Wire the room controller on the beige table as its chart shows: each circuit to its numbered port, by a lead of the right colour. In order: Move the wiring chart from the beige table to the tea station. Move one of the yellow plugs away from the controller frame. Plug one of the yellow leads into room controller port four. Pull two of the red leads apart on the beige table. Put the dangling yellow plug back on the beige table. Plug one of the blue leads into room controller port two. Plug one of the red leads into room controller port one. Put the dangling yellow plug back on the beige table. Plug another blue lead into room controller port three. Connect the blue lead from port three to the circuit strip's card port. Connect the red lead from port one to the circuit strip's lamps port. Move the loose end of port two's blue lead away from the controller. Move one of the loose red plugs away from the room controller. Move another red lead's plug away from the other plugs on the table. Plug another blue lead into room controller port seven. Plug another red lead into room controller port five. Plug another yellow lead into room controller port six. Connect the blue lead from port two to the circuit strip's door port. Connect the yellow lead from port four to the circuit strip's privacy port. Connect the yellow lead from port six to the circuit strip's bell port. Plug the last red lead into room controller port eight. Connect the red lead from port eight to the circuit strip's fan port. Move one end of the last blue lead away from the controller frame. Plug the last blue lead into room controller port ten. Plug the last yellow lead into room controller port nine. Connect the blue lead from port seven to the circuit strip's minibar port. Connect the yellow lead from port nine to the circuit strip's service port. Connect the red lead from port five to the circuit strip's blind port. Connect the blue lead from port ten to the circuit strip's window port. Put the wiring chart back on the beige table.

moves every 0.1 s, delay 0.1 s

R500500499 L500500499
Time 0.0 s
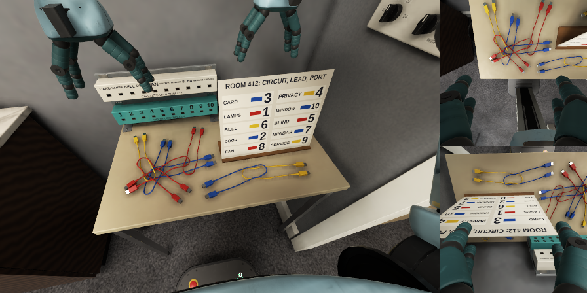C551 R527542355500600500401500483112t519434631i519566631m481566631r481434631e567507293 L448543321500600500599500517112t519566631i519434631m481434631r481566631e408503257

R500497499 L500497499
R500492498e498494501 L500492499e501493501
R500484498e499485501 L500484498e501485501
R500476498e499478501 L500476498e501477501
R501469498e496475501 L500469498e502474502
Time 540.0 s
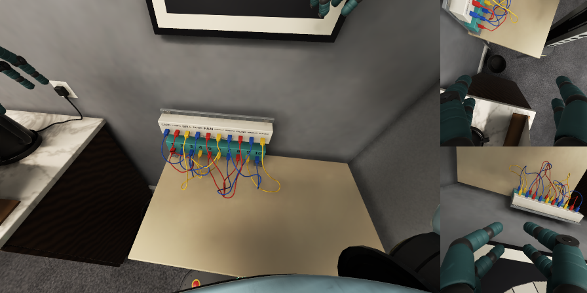C551 R550517346497599517401500484027t519478631i519521631m481521631r481478631e587508284 L395549322523597491516487402112t519566631i519434631m481434631r481566631e387525256

hold
L500499498
B498501497
B489506486
B475514471
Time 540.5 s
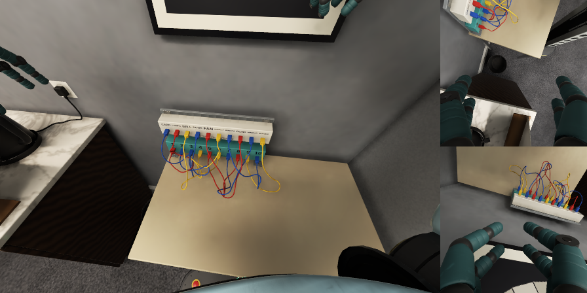C551 R550518346497599517401500485027t519478631i519521631m481521631r481478631e587507282 L394549322523597491516487402112t519566631i519434631m481434631r481566631e387525255

B463522457
B455528447
B451530442
B451530442
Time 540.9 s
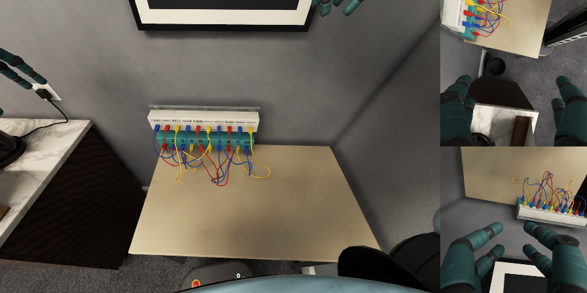C551 R551517345497598517401500485027t519478631i519521631m481521631r481478631e587507279 L394549321523597492516488402112t519566631i519434631m481434631r481566631e385525254

B456527447
B465522457
B477514471
B490506487
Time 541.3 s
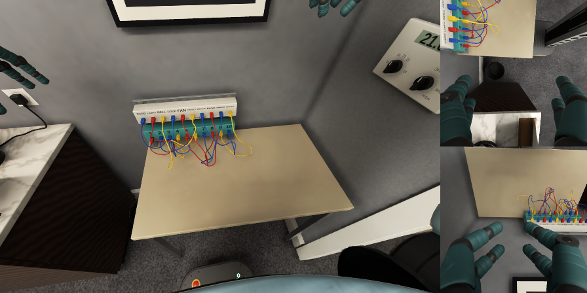C551 R550517346497598517401500484027t519478631i519521631m481521631r481478631e587508285 L394549322523597492516488402112t519566631i519434631m481434631r481566631e387525258

B497504498
L503500503 B499509501
B497517501
B495524500
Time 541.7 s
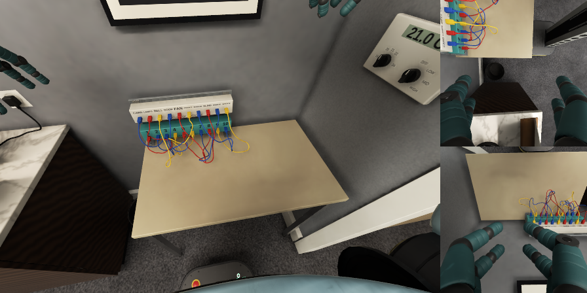C551 R550518346497599516401499485027t519478631i519521631m481521631r481478631e584507283 L394549322522597491516487402112t519566631i519434631m481434631r481566631e384525254

B493531500
B492538500
B491544500
B491549500
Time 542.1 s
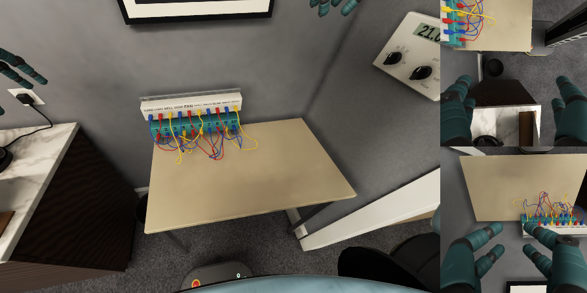C551 R550517346497598517401500484027t519478631i519521631m481521631r481478631e584508284 L394549322523597492516488402112t519566631i519434631m481434631r481566631e384525255

B490554500
B488558500
B487561500
B487563500
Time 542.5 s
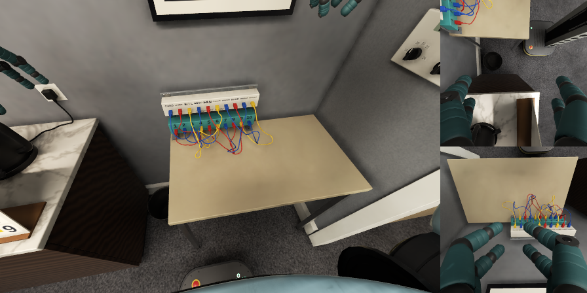C551 R550518346497599517401500485027t519478631i519521631m481521631r481478631e584507282 L394549321523597491516487402112t519566631i519434631m481434631r481566631e383525253

B487565499
B487567499
B487567500
B486566500
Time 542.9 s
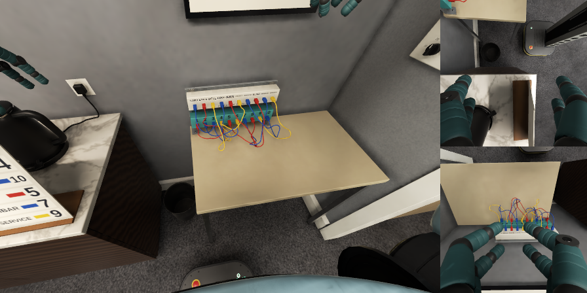C551 R550518346497599517401500485027t519478631i519521631m481521631r481478631e583508283 L394549322523597491516488402112t519566631i519434631m481434631r481566631e383525254

B487564500
B487562500
B488559500
B489556500
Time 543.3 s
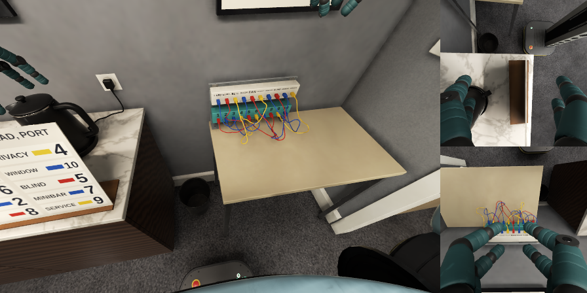C551 R550517346497599517401500485027t519478631i519521631m481521631r481478631e585508283 L394549322523597491516488402112t519566631i519434631m481434631r481566631e384525255

B490551500
B491546500
B492540499
B493534499
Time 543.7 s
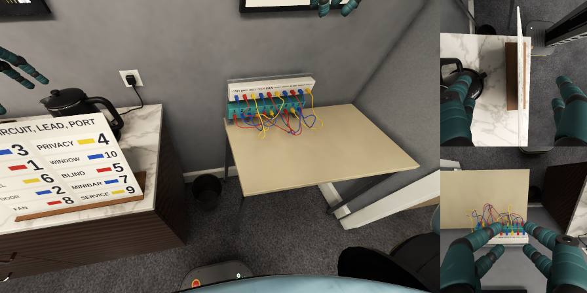C551 R551517346497599517401500485027t519478631i519521631m481521631r481478631e586508284 L395550322523597491516487402112t519566631i519434631m481434631r481566631e386525255

B494528500
B496521500
B497514500
hold
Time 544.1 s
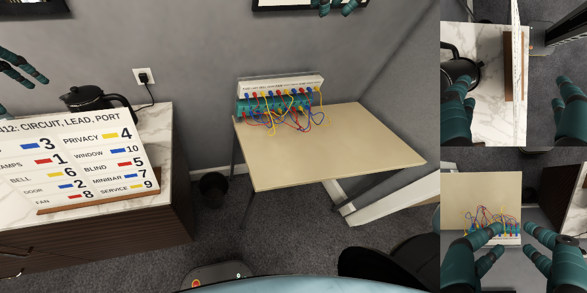C551 R551517346497598517401500485027t519478631i519521631m481521631r481478631e588508285 L395549322523597492516488402112t519566631i519434631m481434631r481566631e387525256

hold
hold
hold
hold
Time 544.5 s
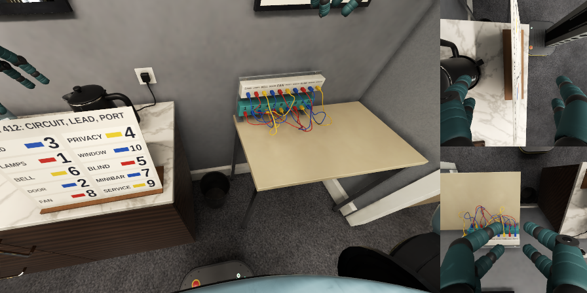C551 R551518346497599517401500485027t519478631i519521631m481521631r481478631e587508284 L395549322523597491516487402112t519566631i519434631m481434631r481566631e386525255

hold
L502509497t500490500i500510500m500510500r500490500
L506519497500499500500t500487500i500513500m500513500r500488500
L509529496500498500500t500488500i500512500m500512500r500488500
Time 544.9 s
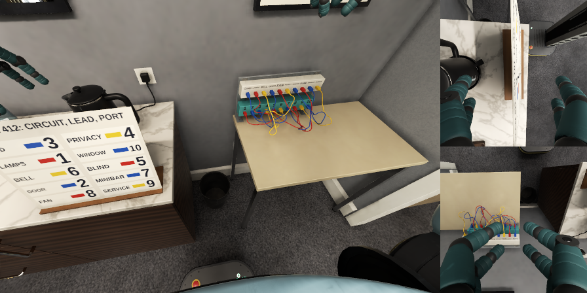C551 R550517346497599517401500485027t519478631i519521631m481521631r481478631e587508285 L395551322523597492516488402105t519560631i519439631m481439631r481561631e386526255

L510533495t500488500i500511500m500511500r500489500
L509532495501498500500t500488500i500511500m500512500r500489500
L508528495t500488500i500511500m500512500r500489500
L506523496t500495500i500511500m500510500r500489500
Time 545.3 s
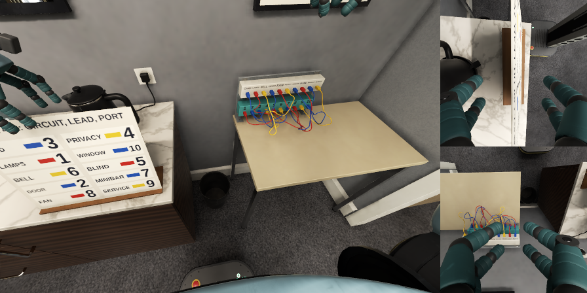C551 R550517346497599517401500485027t519478631i519521631m481521631r481478631e587508284 L398562320522597492519488402075t519544631i519453631m481454631r481547631e381531251

L505519497t500495500i500504500m500505500r500496500
L504512498i500504500m500504500r500496500
Lt500494499i500508499m500508499r500492499
Lt500499500i500502500m500502500r500497500
